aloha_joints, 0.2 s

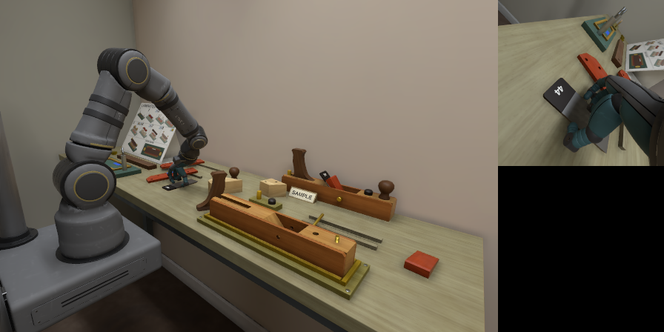R joints 5 18 15 116 41 48 -109, 401 157 -1, 0 -4 -100, 0 100 -4, 31, tips 13 9 91, 13 69 91, 5 37 62. Torso joints 500. Base. Camera -122 -622 335, 74 62 -27, 65 -76 3
[0.084, 0.312, 0.270, 2.028, 0.720, 0.842, -1.905, 0.38, 0.013, 0.009, 0.091, 0.013, 0.069, 0.091, 0.005, 0.037, 0.062, 0.500, 0.000, 0.000, 0.000]

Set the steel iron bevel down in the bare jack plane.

[0.084, 0.317, 0.269, 2.024, 0.718, 0.847, -1.900, 0.38, 0.012, 0.009, 0.090, 0.012, 0.069, 0.091, 0.005, 0.037, 0.062, 0.500, 0.000, 0.000, 0.000]
